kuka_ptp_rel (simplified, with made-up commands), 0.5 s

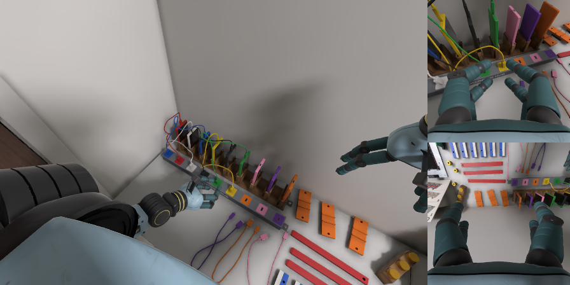R joints 94 36 -80 102 -84 101 157, 452 -110 427, 0 0 -100, 0 100 0, 112, tips 19 -66 131, 19 66 131, -19 66 131, -19 -66 131. L joints -44 24 -3 118 28 -13 77, 371 230 132, 82 -25 -51, -29 -96 1, 22, tips 19 19 131, 19 -19 131, -19 -19 131, -19 19 131. Torso joints 878. Base. Camera 114 44 773, 52 36 -78, 57 -82 0

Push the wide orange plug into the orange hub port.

R: PTP_REL {A1 0.00, A2 0.14, A3 0.03, A4 0.20, A5 0.03, A6 -0.01, A7 0.06}
L: PTP_REL {A1 7.47, A2 1.77, A3 -7.25, A4 -20.11, A5 0.75, A6 22.45, A7 2.35}
L: GRIP(22.2)
